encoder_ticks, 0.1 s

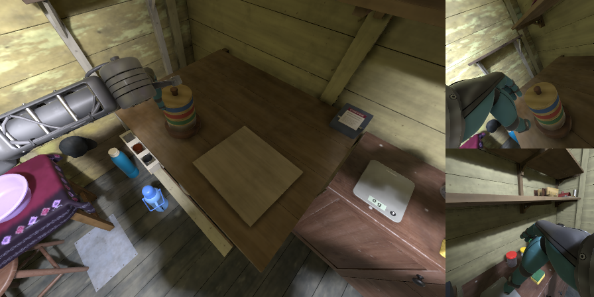R joints 7 119 9 141 -124 104 -27, 425 -448 353, 64 -33 -69, -12 -93 34, 96, tips 15 -12 123, 21 106 124, 4 106 125, -13 107 122. L joints 93 53 -82 108 44 -89 86, 628 272 264, 29 3 -96, -80 -54 -26, 56, tips 15 -11 124, 21 -82 125, 3 -82 125, -12 -82 122. Torso joints 566. Head 9 56. Camera 230 11 619, 56 9 -83, 16 -99 0
2123,3403,2153,3654,635,3232,1738,96,15,-12,123,21,106,124,4,106,125,-13,107,122,3111,2655,1120,3278,2544,1037,3032,56,15,-11,124,21,-82,125,3,-82,125,-12,-82,122,566,2150,2682

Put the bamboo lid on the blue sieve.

2122,3404,2153,3654,635,3232,1739,96,15,-12,123,21,106,124,4,106,125,-13,107,122,3110,2669,1125,3308,2542,1025,3042,56,15,-11,124,21,-82,125,4,-82,125,-12,-83,122,566,2150,2682
